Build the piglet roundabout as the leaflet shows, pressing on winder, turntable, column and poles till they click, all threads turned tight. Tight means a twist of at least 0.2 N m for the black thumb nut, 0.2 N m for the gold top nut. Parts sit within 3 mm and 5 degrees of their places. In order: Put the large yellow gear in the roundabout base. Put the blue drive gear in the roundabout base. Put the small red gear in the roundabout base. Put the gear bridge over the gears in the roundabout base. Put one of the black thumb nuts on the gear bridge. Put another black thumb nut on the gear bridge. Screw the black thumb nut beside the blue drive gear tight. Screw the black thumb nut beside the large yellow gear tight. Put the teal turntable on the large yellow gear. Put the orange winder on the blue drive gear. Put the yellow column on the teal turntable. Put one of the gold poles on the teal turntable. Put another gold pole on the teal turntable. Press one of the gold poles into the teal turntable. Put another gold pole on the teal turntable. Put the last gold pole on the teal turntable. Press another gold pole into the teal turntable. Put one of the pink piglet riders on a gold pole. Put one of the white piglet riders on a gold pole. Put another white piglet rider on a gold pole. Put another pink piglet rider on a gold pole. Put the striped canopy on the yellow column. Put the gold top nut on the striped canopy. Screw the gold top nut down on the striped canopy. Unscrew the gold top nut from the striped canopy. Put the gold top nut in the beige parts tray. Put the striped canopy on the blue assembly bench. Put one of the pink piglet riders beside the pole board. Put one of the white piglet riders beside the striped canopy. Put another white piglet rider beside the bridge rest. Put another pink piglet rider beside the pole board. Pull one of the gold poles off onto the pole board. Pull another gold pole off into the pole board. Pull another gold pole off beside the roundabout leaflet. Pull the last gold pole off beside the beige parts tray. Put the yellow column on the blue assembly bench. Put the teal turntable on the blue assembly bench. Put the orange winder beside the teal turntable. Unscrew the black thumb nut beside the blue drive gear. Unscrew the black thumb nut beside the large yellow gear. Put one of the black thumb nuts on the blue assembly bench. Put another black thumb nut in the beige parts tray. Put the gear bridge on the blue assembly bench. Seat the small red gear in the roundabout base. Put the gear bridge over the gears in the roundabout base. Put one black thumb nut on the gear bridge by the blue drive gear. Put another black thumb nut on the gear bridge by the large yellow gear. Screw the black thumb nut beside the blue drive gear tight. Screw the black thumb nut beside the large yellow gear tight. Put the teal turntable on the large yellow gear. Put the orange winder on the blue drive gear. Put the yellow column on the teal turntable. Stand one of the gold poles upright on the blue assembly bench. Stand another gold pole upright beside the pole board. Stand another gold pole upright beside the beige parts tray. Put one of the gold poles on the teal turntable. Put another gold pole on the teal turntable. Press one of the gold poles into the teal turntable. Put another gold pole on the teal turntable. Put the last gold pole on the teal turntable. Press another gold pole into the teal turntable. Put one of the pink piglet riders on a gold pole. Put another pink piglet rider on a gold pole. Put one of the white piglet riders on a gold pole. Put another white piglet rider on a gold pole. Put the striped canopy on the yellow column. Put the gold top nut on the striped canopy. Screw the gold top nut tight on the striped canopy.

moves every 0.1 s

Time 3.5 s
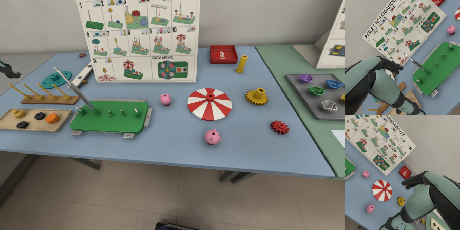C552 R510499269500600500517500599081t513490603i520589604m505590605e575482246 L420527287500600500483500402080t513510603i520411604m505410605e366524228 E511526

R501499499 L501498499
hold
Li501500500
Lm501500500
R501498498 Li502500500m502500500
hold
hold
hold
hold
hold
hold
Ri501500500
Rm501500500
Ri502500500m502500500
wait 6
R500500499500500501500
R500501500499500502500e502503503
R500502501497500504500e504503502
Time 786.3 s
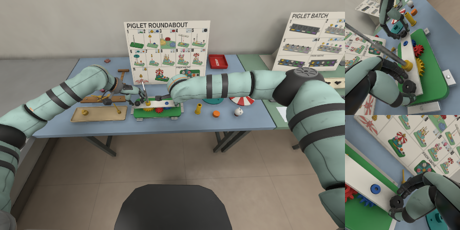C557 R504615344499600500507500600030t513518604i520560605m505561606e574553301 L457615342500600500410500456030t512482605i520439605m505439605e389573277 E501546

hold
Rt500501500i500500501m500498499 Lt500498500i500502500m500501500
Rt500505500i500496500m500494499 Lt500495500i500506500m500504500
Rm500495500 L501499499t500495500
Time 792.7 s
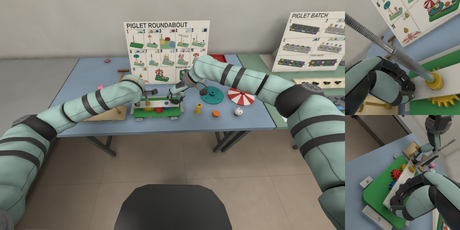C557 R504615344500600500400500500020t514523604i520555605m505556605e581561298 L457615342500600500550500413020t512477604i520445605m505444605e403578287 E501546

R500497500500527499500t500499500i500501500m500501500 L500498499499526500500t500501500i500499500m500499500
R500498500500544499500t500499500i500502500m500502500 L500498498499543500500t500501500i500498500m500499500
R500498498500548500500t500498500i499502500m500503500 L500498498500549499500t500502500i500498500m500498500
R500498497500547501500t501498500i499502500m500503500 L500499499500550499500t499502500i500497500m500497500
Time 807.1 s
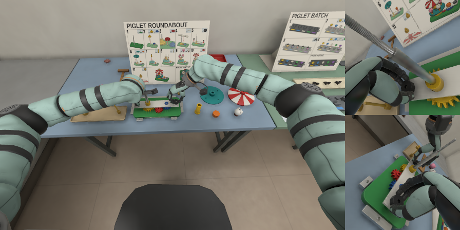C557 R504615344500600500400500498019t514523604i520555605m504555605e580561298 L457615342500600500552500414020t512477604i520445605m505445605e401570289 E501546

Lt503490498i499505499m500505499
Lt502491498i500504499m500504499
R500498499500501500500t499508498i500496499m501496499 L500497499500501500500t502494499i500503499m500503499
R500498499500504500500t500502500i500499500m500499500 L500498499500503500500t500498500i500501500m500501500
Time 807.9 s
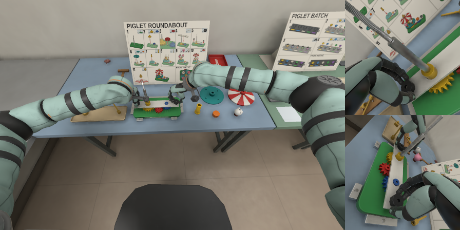C557 R504615344502600499412502548024t513521605i520558605m504558605e585555297 L457615342499600499503499400025t512480605i520443605m505442605e394570284 E501546

R500498497501548501500t500497500i499502500m500503500 L499498499500549499500m500498500
R500498498500550501500 L499499499500551499500
R500499500500552500500i500501500 L500499499500552499500i500498500m500498500
R500499500501553500500m501501500 L500498499500552499500
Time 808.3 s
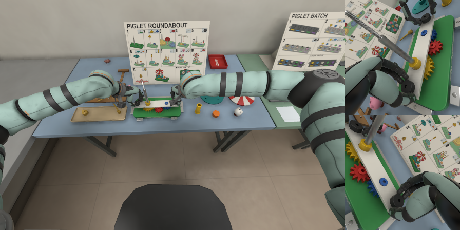C557 R504615344499600498471501596029t513519604i520560605m504560605e582552299 L457615342498600499432498426029t512482605i520440605m505440605e386565278 E501546

R500498500501549499500 L501498500500549499500
R500497499501530499500t499499500i500501500 L501497500500531498500
hold
R501498498501502499500 Lt501501500
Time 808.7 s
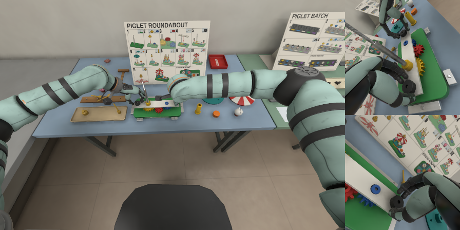C557 R504615344499600500507500600030t513518604i520561605m505561605e574552301 L457615342500600500410500456030t512482605i520439605m505439605e387565279 E501546

L502498498500500500500
R501499499
Rt500503500i500498500m500497500 Lt500497500i500503500m500503500
Rt500505500i500496500m500495500 Lt500495500i500505500m500505500
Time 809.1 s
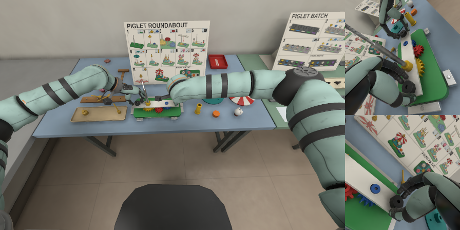C557 R504615344500600500507500600028t513519604i520560605m505559605e573552301 L457615342500600500410500456028t513481605i520441605m505441606e387565280 E501546

R501498499499500499500t500505500i500496500m500495500 L500498499t500495500i500505500m500505500
Rt500505500i500495500m500496500 L500498499t500495500i500504500m500504500
R501499499500496500500t500502500i500499500m500499500 L501499499500496500500t500497499i500501499m500501499
R501499499500477500500t500507498i500498499m500497498 L501499499500477500500t500493498i499502499m500503498
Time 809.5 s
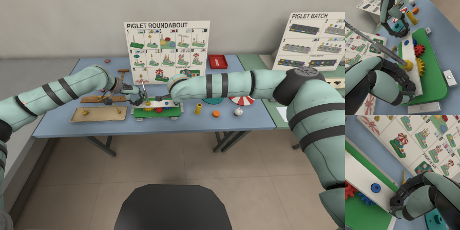C557 R504615344501600499500501600023t513521605i520557605m505556606e573552301 L457615342500600500414500449022t513479605i520444605m505444605e387565279 E501546

R501499499500457500500t501512496i500496498m500495497e529502493 L500499498500457501500t501489497i499504499m500505498
R501499498500448501500t501513496 L501499498500448501500t501489497i499505499m500505498
R501499498499445501500t500513497i499494499m500494499 L502498499501446500500t502490497m500506498
R501498499500448501500t500511497m500493498 L501498500501448500500t502489497i499507498m500508497
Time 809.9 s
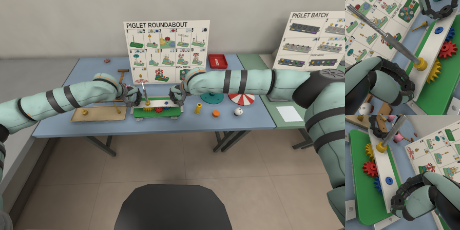C557 R504615344502600499430502571020t513524604i520556605m505557605e584552298 L457615342500600499473499404020t512477604i520445605m505444605e386564279 E501546

R501498500501452501500m500492498 L501498500501451500500t503488497
R501498501500451501500e494526498 L501498499501450500500m500507498
R500498500499448501500 L501498499500448501500m500506498
R500498499500462502500 L501497500500463502500
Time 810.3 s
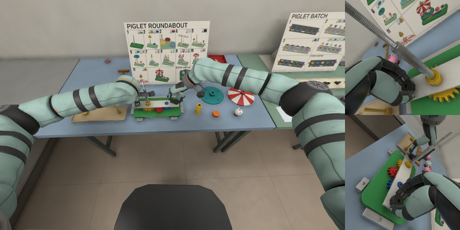C557 R504615344501600500400501506020t515523604i520556605m505555605e582559298 L457615343501600499546499411019t512477604i520445605m505445605e398568288 E501546

R500498498500483502500 L501497499501485502500
Rt497512497m500495498
Lt503488497i499505499
Lt503491498i499503500m500504499
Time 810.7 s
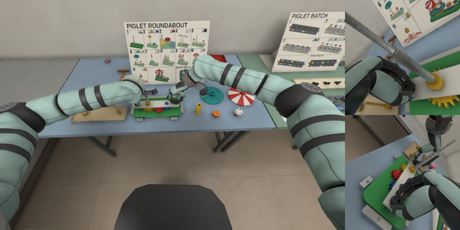C557 R504615344500600500400500498020t514523604i520556605m505555605e580561298 L457615342500600500551500414020t512477604i520445605m505445605e401568290 E501546

hold
R500498499 Li499504499
L501497499
R500497499
hold
Lt504490498i499505499m500506498
Lt504488497i499506498
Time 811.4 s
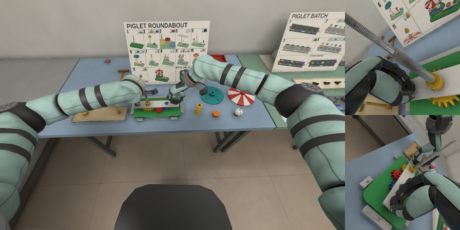C557 R504615344500600500400500498020t513523604i520556605m505555605e580561298 L457615342500600500551500414020t512477604i520445605m505444605e401568290 E501546

R500498499500501500500t499508498i500497499m500496499 Lt502492498i499504499m500504498
R500498499500504500500t500502500i500499500m500499500 L501497499500503500500t500498500i500501500m500501500
R500497499500512500500t500499500i500501500m500501500 L501497499500512500500t500501500i500499500m500499500
R501498499501530499500t500499500i500502500m500502500 L501498499499530500500t500502500i500498500m500498500
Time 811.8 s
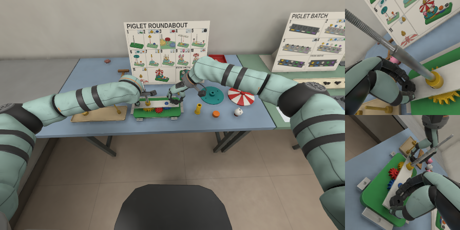C557 R504615344501600500401501514023t513521605i520557605m505556605e582560297 L457615342500600500538500408022t512479605i520444605m505443606e399568289 E501546

R501499499501545499500t500499500i500502500m500502500 L500499499499545500500t500502500i500498500m500498500
R500498497500548500500t500498500i500503500m500503500 L499498498500549499500t500502500i500497500m500497500
R500498497500548501500t500497500i499503500m500503500 L499498498500549499500t500503500i500497500m500497500
R500499499500550501500 L499499499500550499500
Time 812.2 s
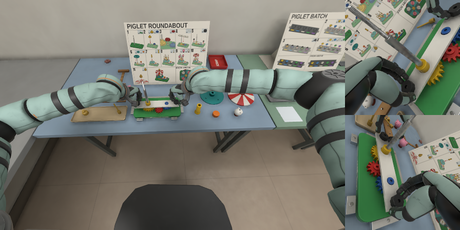C557 R504615344501600499436502577028t513519605i520560605m505560605e586551298 L457615342499600499466498406028t512481604i520441605m505440606e388566281 E501546

R500499500500552501500i500501500 L500499500500552499500i500498500
R500498500501552500500t500499500 L500498500500552499500
R500498499501549499500 L499498500500549499500
R500498499501531499500 L500498500500530498500
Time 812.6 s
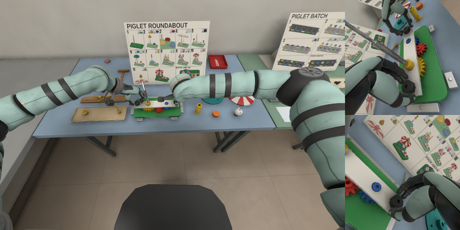C557 R504615344499600499503501600030t513518605i520561605m505561605e575552301 L457615343499600500412499453030t512482604i520439605m505439606e386563280 E501546

L501497499500510498500
R501498498500502499500
L502498498
L501499499500500500500
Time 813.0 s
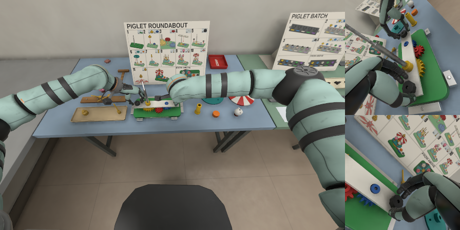C557 R504615344500600500507500600030t513518605i520561605m505561605e573552301 L457615343500600500410500456030t512482604i520439605m505439606e387563280 E501546

hold
hold
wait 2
Rt500506500i500495500m500495500 L501498498t500494500i500505500m500506500
L501498498500500501500
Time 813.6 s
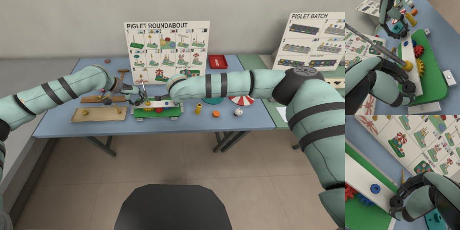C557 R504615344500600500507500600026t513520605i520559605m505558605e573552301 L457615342500600500410500456026t512480605i520441606m505442606e387563280 E501546

Ri500495500m500495500 Li500506500m500506500
R501499499500496501500t500503499i500499499m500498499 L501499499500496500500t500498499i500501499m500501499
R501499498500477501500t500508498i499497499m500496498 L501499499500477500500t501494498i500502499m500502498
R501499498500457500500t501513496i499495498m500495497e529501493 L500499499500457501500t501489497i499503499m500504498
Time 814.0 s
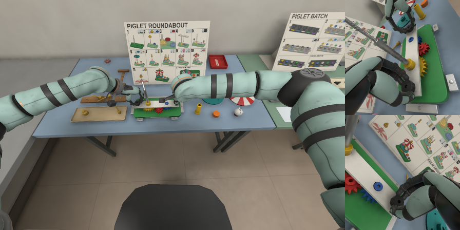C557 R504615344500600499483501599021t513523604i520556605m505557605e577553300 L457615342499600499423499436022t512478604i520444605m505443605e386562279 E501546

R502499498500447500500t500513496i499495499m500494498 L501498498500448501500t502488497i499504499m500506498
R502499499500445501500i499494499 L501498499501446500500t502488497i499505499
R502498499500448501500m500493498 L501498500501448500500i499506498m500508497
R501498500500452501500e503509498 L501498500501451500500
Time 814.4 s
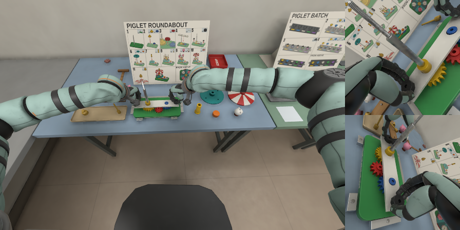C557 R504615344502600499418502557020t514525604i520556605m505557605e586551298 L457615342500600499492499400020t512477604i520445605m506444605e388563282 E501546

R501498501500451501500e494527499 L501498499501450501500t502488497
R501498500500449501500 L501498499500448501500i499505499
R500498499500462502500 L501497499500463501500
R500498499500483502500 L501497499501485502500
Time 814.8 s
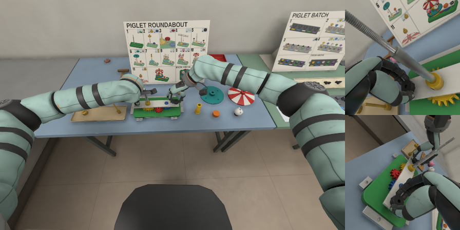C557 R504615344500600500400500500020t515524604i520556605m505556605e581560298 L457615342501600500551499414020t512477604i520445605m506444605e400566290 E501546

hold
hold
R500498499500503500500t498511497m500495498 L500498499499503500500t502491498i500504499m499506498
R500498499500509500500t499505499i500498499m500498499 L500498499499509500500t501496499i500502499m500503499
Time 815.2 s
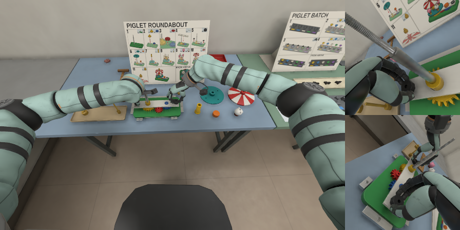C557 R504615344500600500400500502020t514524604i520556605m505556605e581561298 L457615342500600499548499412020t512477604i520445605m505444605e400566290 E501546

R500498499500526499500t500499500i500501500m500501500 L500498499500526500500t499500500i500499500m500499500
R500499500500543499500 L500498499500543500500t499501500
R500499499500549500500t501498500i500502500m500501500 L500498498500549500500t500501500i500498500m500498500
R500499497500548500500t501498500i500502500m500502500 L500499499500549500500t500502500i500498500m500498500
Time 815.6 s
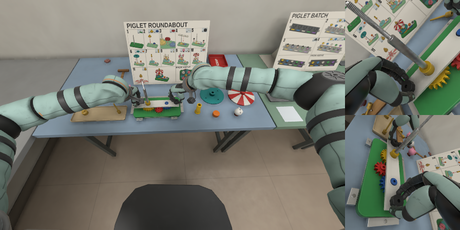C557 R504615344501600499420502560024t514521604i520558605m505558605e586552298 L457615342499600499488499401024t512479604i520442605m505442605e391565283 E501546

R500498498500549501500t501498500i500503500m500503500 L500499499500550499500t500503500i500497500m500497500
R500498499501551501500 L500499499500552499500i500498500
R500498500501553500500 L500498499500552499500
R501498500501552499500t499498500 L500497500500550499500i500499500
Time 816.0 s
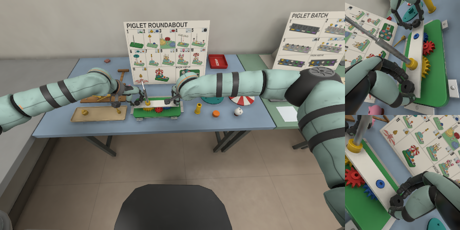C557 R504615344499600499486501599028t515520604i520561605m505560605e580551300 L457615342498600500422498438029t512481604i520440605m505439605e385561279 E501546

R500498499501535499500t498498500 L500497500500534498500t501501500
L502497499500514498500
R501499498500503499500 L502498498
Rm500501500
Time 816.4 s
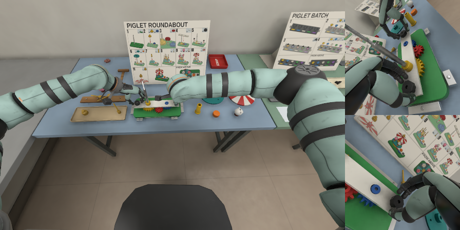C557 R504615344499600500507500600030t513518604i520561605m505560605e573551301 L457615342500600501410500456030t512482604i520440605m505439605e387562280 E501546

hold
R501498499
hold
L500499499
L500500499
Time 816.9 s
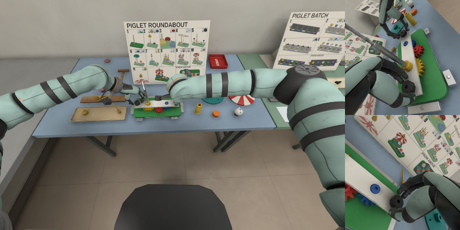C557 R504614344500600500507500600030t513518604i520561605m505561605e573551301 L457615342500600500410500456030t513482604i520440605m505439605e387562280 E501546

hold
hold
Rt500501500i500498500m500499500 L501497500t500499500i500501500m500502500
R500499499t500504500i500495500m500495500 L502497500499500500500t500496500i500504500m500505500
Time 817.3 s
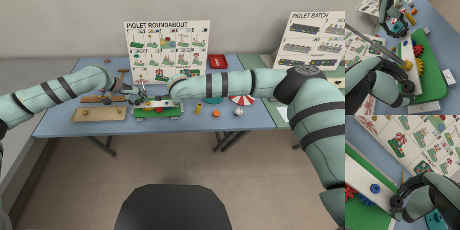C557 R504614344500600500507500600030t513518604i520560605m505561605e573551301 L457615342500600500410500456030t513482604i520440605m505439605e387562280 E501546

Lm500505500
R501499499500496500500t499504500i500495500m500495500 L501498499500497500500t500496500i500504500m500505500
R501499499500477500500t499503500m500499500 L500498499500477501500t501500500i500499500m500501500
R501499498500456500500t500501500i500499500m500499500 L501499498500456501500t500496499i500501500m500501499
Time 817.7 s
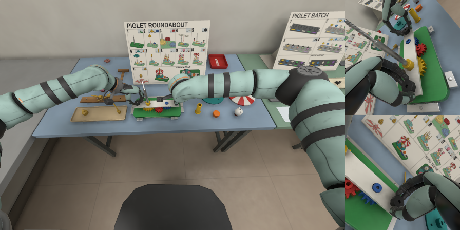C557 R504615344500600500492500600022t513522604i520555606m505557605e576552300 L457615342499600499418499443023t513479604i520443605m505444606e386560280 E501546

R502498498500447500500t500506499i500497499m500497499 L502498498500448501500t501493498i499503499m500504498
R502498498500446500500t501511497i499495498m500494498 L501498499501447500500t501489498i499505499m500505498
R502498499500448501500t500512497i499493498 L501497500502448500500t501490498m500507498
R501498501500452501500i499491498m500492497 L501497500502451500500t501489498
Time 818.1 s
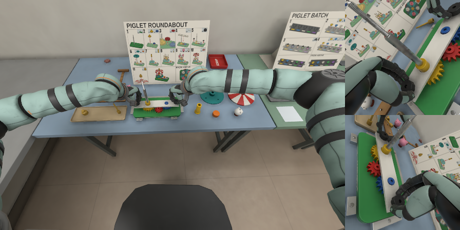C557 R504615344502600500423502564020t514524604i520556605m505557605e585551298 L457615342500600498483498402021t512477604i520444605m506444605e388562282 E501546

R501497501500452501500e494525499 L501498500501450501500t502488497i500506499m499508498
R501497500499449501500t500512497i499492498 L501498499500448501500
R501498500499461503500m500494498 L501497500501463501500
R500497499500483503500 L501497500501485502500
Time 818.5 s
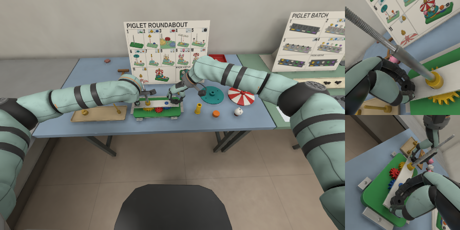C557 R504615344500600500400500501020t515523604i521555605m505556605e581561298 L457615342501600500549499413019t512477604i520445605m505445605e399564290 E501546

hold
Rt498512496i499494498
Rt498508498i499496499m500496499 L501497499500500500500t502488497i499504499
R500498499500502500500t499503499i500498499m500498499 L501498499500502500500t501495499i499502500m500503499
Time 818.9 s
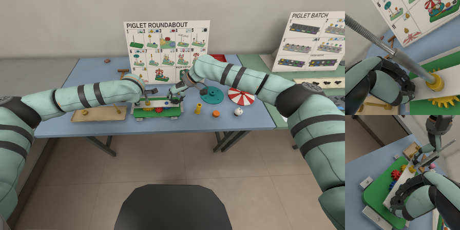C557 R504615344500600500400500498020t514523604i520555605m506556605e581561298 L457615342500600500551500414019t512477604i520446605m505445606e401564291 E501546

R500498499500505500500t501500500i500501500m500501500 L500498499500505500500t500501500i500499500m500499500
R501498500500521499500t501499500i500501500 L500498499500520500500t500501500
R501498500500540498500t500499500i500502500m500502500 L501498499499539500500t500502500i500498500m500498500
R500498498500548499500t500498500i500502500m500502500 L500498498500548500500t500502500i500497500m500498500
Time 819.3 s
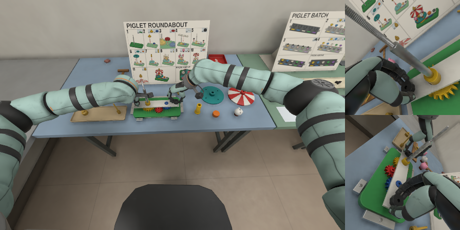C557 R504615344502600499405502531024t515521604i521557605m506557605e584556297 L457615342500600499522499402023t513480604i520444605m505443606e394564287 E501546

R500498497501548501500t500496500i500503500m500504500 L499498498500549499500t500503500i500496500m500496500
R500499498501548501500t500497500i500503500m500503500 L499499499500550499500t500503500
R500499499500551501500i500503500 L500500499500552499500t500501500i500498500m500497500
R500498500500552500500t499499500i499502500 L500499499500552499500i500498500
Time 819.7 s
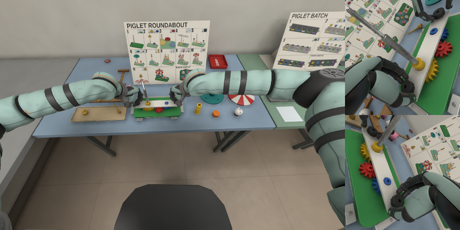C557 R504615344500600499451501587030t515518604i521560605m506561605e583551299 L457615342499600499448498415030t512482604i520441605m505439606e386561280 E501546

R500498500501553499500 L500497500500552499500
R500498499501541499500t498500500 L500497500500541498500m501500499
R500498499501520499500 L501497500500520498500
hold
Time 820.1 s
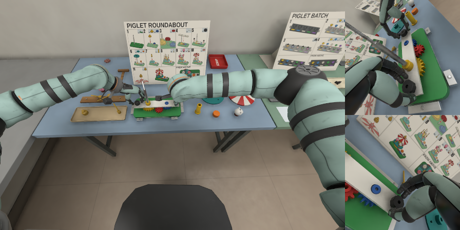C557 R504615344499600500506500600031t513518604i520561605m506561605e574551301 L457615342500600500410500456030t512482604i520439605m505439605e387560280 E501546

hold
hold
hold
hold
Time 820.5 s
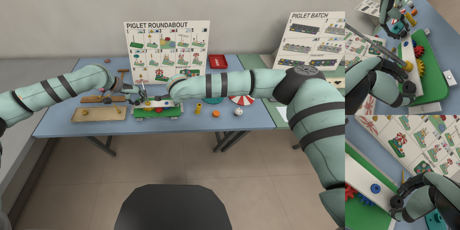C557 R504615344500600500507500600031t513518604i520561605m506561605e573551301 L457615343500600499410500456030t512482604i520439605m506439605e387560281 E501546

R501499499
hold
hold
Rt500503500i500497500m500497500 L500498498501500500500t500497500i500502500m500502500
R501497499t500505500i500495500m500495500 Lt500495500i500505500m500505500
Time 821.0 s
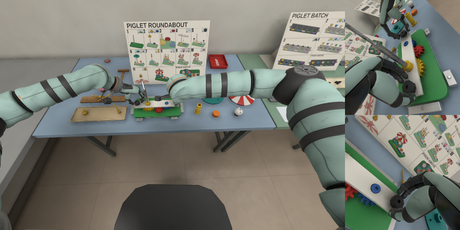C557 R504615344500600500507500600030t513518604i520561605m506560605e573552301 L457615342500600500410500456030t513481604i520439605m506439605e387560280 E501546

Rt500505500i500495500m500495500
R501498498500497501500t500504500i500495500m500496500 L501499499500496501500t500496500i500505500m500505500
R501499498500478501500i500499499m500498499 L501500499500478501500t500498500i499500500m499500500
R501499499500458500500t501507498i500497499m500496498e528502493 L501499498500459501500t501493498i499502499m500502499
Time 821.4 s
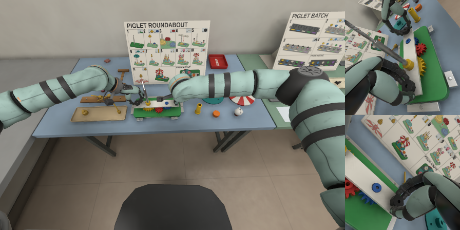C557 R504615344500600500493500600022t513522605i520556606m506557606e577552300 L457615342499600500418499443022t512479605i520444605m506443605e386559280 E501546

R501499498500449500500t501511497i499495499m499494498 L501498498500450501500t502488497i499504499m500504498
R501499498500446500500t500512497i499495499m499494498 L501498499501447500500i499506499m500506498
R501498499500448501500t499511497i499493499m500492498 L501497500502448500500t501489497i499507498m500508497
R501498500500452501500i499493498m500492497 L501497500502450500500i499507498
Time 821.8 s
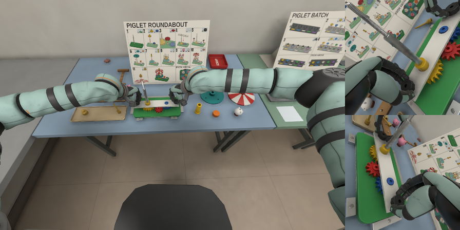C557 R504615344501600499424501565019t514524604i520556605m505557605e585551298 L457615342499600499480499402020t513476604i520444605m506443605e388560282 E501546

R501498501500452501500e495525498 L501497500501450500500t501488497
R501498500500448501500 L501497499500448501500m499506498
R501498499500460502500 L501497500500461501500
R500498499500481502500 L501497500501483502500
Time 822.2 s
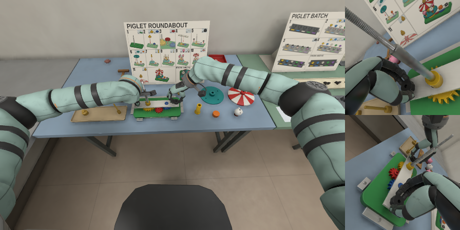C557 R504615344500600500400500503019t515523604i520555605m505556605e581560298 L457615342501600499548499412020t512477604i520445605m505444605e400563291 E501546

Rt497512496m500494498 L500497499
hold
hold
hold
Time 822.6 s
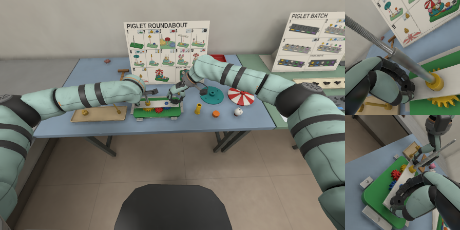C557 R504615344500600500400500498019t514523604i520555605m505556605e580561298 L457615342499600500551500414020t511477604i520445605m505444605e401563292 E501546

L500497499
L500496499500499500500
hold
L500497499500500500500
hold
Rt497512497i500495499
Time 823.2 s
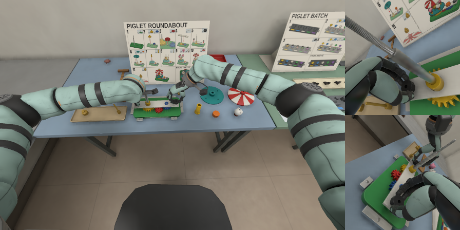C557 R504615344500600500400500498020t514523604i520555605m505556605e580561298 L457615342499600500551500414020t512477604i520445605m505444605e401563292 E501546

R500498499500501500500t497509498i500496499m500496499 Lt502491498i499504499m500504499
R500498499500503500500t499502500i500499500m500499500 L500497499500503500500t501497500i500501500m500501500
R500498500500510500500t501500500i499501500m500501500 L500497499500510500500t500501500i500499500m500499500
R501498500500528499500t501499500i499502500m500501500 L500497499500528500500t500501500i500499500m500499500
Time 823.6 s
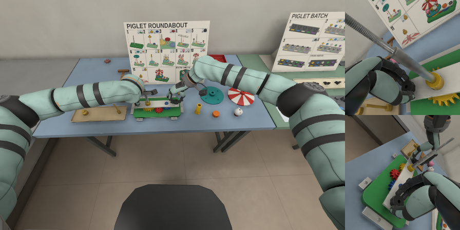C557 R504615344500600500400500506022t514522604i520555605m505557605e582560298 L457615342499600499545500411022t512478605i520444605m505444605e399563291 E501546

R501499499500545499500t500498500i500502500m500502500 L500498499500544500500t499502500i500498500m500498500
R500499498500549500500t500498500i500502500m500503500 L499498498500549500500t499502500i500497500m500497500
R500498497500547501500t500497500i500502500e501494501 L499498498500549499500t499503500i500497500
R499498498500549501500 L500499499499551499500
